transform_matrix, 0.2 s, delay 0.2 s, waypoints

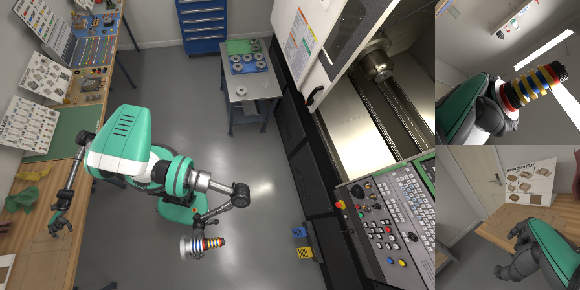R 414 -422 238, 64 52 -57, 63 -78 0, 40, tips 15 9 124, 15 85 125, 6 43 74, -10 40 66, -21 39 59. L 288 361 395, 9 5 100, -95 -29 10, 52, tips 14 -17 123, 20 -87 125, 4 -82 125, -12 -86 121, -28 -91 108. Base. Camera 205 448 1361, -41 -11 -90, -22 97 -2
right matrix: 0.442 0.632 0.637 0.414 0.365 -0.775 0.516 -0.422 0.819 0.004 -0.573 0.238; gripper: 0.040; thumb: 0.015 0.009 0.124; index: 0.015 0.085 0.125; middle: 0.006 0.043 0.074; ring: -0.010 0.040 0.066; little: -0.021 0.039 0.059
left matrix: -0.291 -0.953 0.086 0.288 0.957 -0.287 0.051 0.361 -0.024 0.097 0.995 0.395; gripper: 0.052; thumb: 0.014 -0.017 0.123; index: 0.020 -0.087 0.125; middle: 0.004 -0.082 0.125; ring: -0.012 -0.086 0.121; little: -0.028 -0.091 0.108
base: 0.000 0.000 0.000

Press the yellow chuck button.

right matrix: 0.430 0.639 0.639 0.412 0.370 -0.769 0.520 -0.425 0.824 0.013 -0.567 0.238; index: 0.015 0.086 0.125; middle: 0.006 0.044 0.074; ring: -0.010 0.040 0.065
left matrix: -0.288 -0.954 0.079 0.285 0.958 -0.285 0.041 0.359 -0.017 0.088 0.996 0.404; gripper: 0.038; thumb: 0.017 -0.046 0.117; index: 0.021 -0.072 0.125; middle: 0.004 -0.081 0.124; ring: -0.012 -0.084 0.121; little: -0.028 -0.087 0.109
base: 0.002 0.084 0.140
